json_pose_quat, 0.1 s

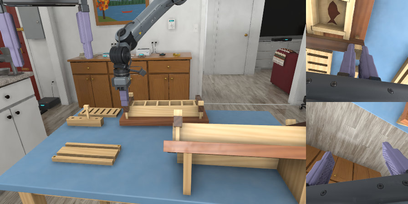R 317 47 1227, 0 0 -100, 0 100 0, 94. L -92 287 950, 0 0 -100, 84 -54 0, 13. Base. Camera 680 42 1263, -83 41 -37, 46 89 -5
{"right": {"position": [0.317, 0.047, 1.227], "rotation": [0.000, 0.000, 1.000, 0.000], "gripper": 0.094}, "left": {"position": [-0.092, 0.287, 0.950], "rotation": [0.001, 0.878, 0.479, 0.000], "gripper": 0.013}, "base": [0.000, 0.000, 0.000]}

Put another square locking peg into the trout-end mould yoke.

{"right": {"position": [0.317, 0.046, 1.227]}, "left": {"gripper": 0.000}}
